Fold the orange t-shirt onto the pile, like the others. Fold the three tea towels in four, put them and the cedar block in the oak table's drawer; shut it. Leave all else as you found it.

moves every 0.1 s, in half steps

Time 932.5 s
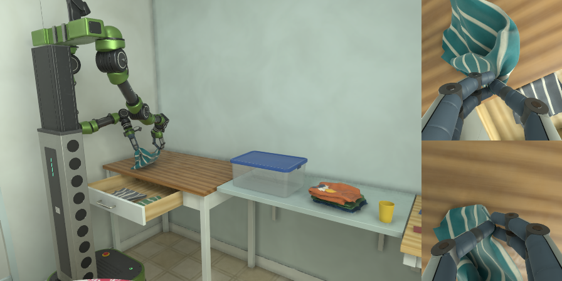C511 R402625805509598517590500456000t500495642i512507645m488508645e391547707 L368614765523594525534517408000t500506645i512496647m488496647e284569712

R500468519505512497500 L469478500498488501500
R499456526507516496500 L462468502497484502500
R500450528508520498500 L457464502495482503500
R500448528510520497500 L460462503495482503500
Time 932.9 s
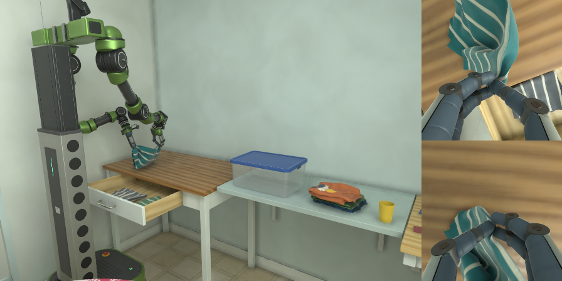C511 R402619809512597519586500449000t500495642i512507645m488508645e390547707 L363610765520595525541515410000t500506645i512496647m488497647e282569709

R504448526510520497500 L461462505495482503500
R502448522509520495500 L466462506495482503500
R502446520510518497500 L468464505495482503500
R503446517512516500500 L474462506497480507500
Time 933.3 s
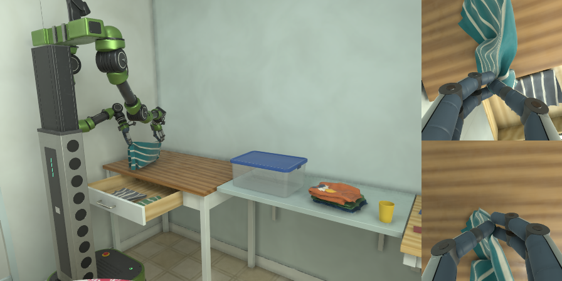C511 R402611813516596523579501439000t500495642i512507645m488508645e388548706 L357604767516596524550513414000t500506645i512496647m488497647e281569708

R505444516514512503500 L475462505498480508500
R505444513516510504500 L479462508501480509500
R505442513516508504500 L481462507501480509500
R503442510517508506500 L482462509503480510500
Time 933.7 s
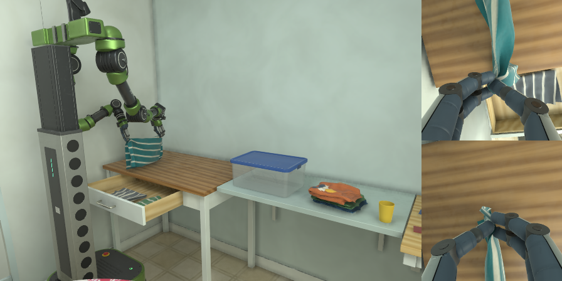C511 R403602816516594530575508435000t500495642i512507645m488508645e388550704 L353598768509596525558515420000t500506645i512496647m488497647e282569708

R503442510517508506500 L484460508503480510500
R504442507517508506500 L485460506503482510500
R506442506516508507500 L487462505502482508500
R504458502m500495498 L492472502
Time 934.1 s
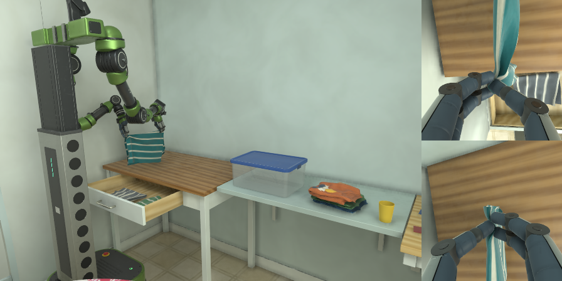C511 R404593818514592538572517432000t500495642i512507646m488507645e388552701 L350592770501596527566519427000t500506645i512495647m488497647e283569710

Rt500506498i500492497m500494498 L496484500500492504500
Rt500509496i500490496m500492497
R502496499502500499500t500511495i500488495m500490496
Rt500514493i500486493m500488494
